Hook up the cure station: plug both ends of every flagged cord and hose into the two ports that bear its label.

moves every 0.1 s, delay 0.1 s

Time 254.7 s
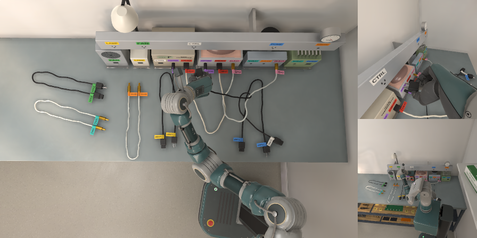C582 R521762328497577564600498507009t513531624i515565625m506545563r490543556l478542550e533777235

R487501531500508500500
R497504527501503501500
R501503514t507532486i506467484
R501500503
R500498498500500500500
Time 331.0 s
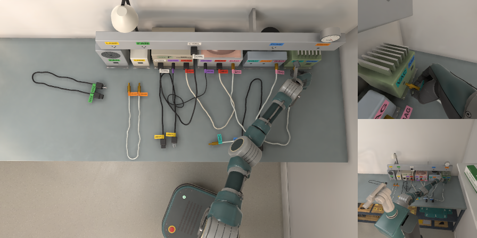C582 R638812346494582556600504504003t519533624i516558625m506545562r490543556l478542551e565765249

R499498500
R498499500
R498498500501500500500
R498498500502499500500
hold
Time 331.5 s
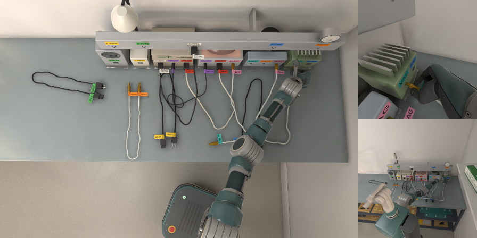C582 R638812347495582557600503504003t520533624i516558625m506545562r490543556l478542551e567763250

R499498499t501515495i502486495
Rt501518494i503482493
Rt502521492i504479491
Rt502524490i504477489
Rt503527488i505474487
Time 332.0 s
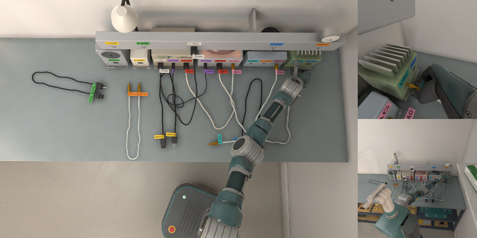C582 R638812347494581558600503505002t519534624i516557625m506545562r490543556l478542551e567763250

Rt503530486i506472485
Rt502523490i503477489
Rt501515495i502485495l500501499
Ri503485494
Rt500513496i502488496
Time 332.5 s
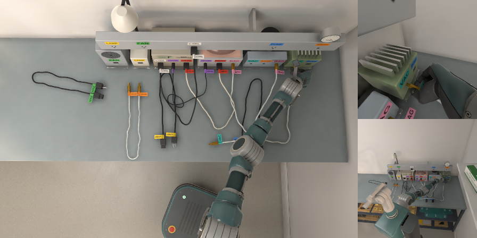C582 R638811348494581558600503506002t520534624i516557625m506545562r490543556l478542551e567763250

Ri502487495
Rl500499501
R499497498502500500500
R499497498503500500500
hold
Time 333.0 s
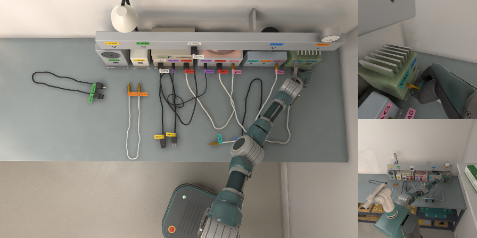C582 R638811348494581559600503506003t519533624i516557625m506545562r490543556l478542551e567763250

hold
R499498499502499500500
hold
R498498500502500500500t502516495i502486495l501500500
R497498501t503519493i503483493
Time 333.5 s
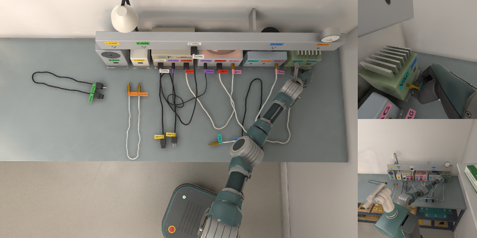C582 R639811348493579561600503507003t519533624i516557625m506545562r490543556l477542551e567764249

R497498502t504522492i504480492
R497497503t504524490i504477490
R497497504t504527488i503474487
R497500501t498519491i500479488
Rt498520491i502478488m500500501
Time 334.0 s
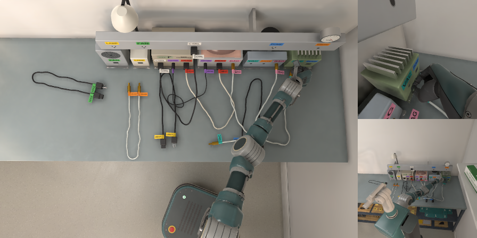C582 R638811350494578562600503506000t521542621i520551624m506545562r490543556l478542551e568762250

R498498497t495496503i498502502m500499512r500497510l501497509
Rt497498503
Rt498500502i500500501
Rt499504500i500498500r500500503
Rt501510497i502490497m500500499r501500500l500501500
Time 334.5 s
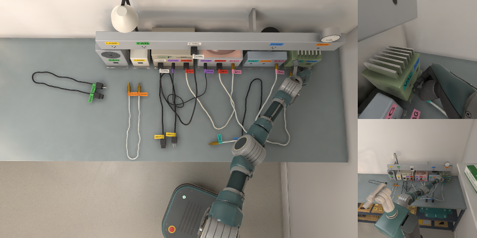C582 R638811351494578562600503506000t516539624i516553625m506543574r490540565l479539559e568761250

Rt502521491i504479490m500500497r500500497l501500498
Rt501517494i503482493r500500497l501501497
R497497493500502500500t501513495i502487495l501500498
R495494483500506500500t500501498i500499498m500500501r500500501l501500500
R492493474499510499500t500487500i499513500m500500502r500500502l500500502
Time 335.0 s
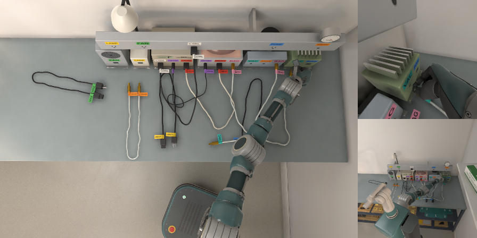C582 R638811350494578562600503505000t515542624i518551626m506544571r490540563l479539557e567762250

R490494470499513499500t500481500i498519500m500500503l500500502
R489495472498515499500r500500502
R489498475498516499500t500491500
R490499480498516499500i499503500
R492500484498513499500
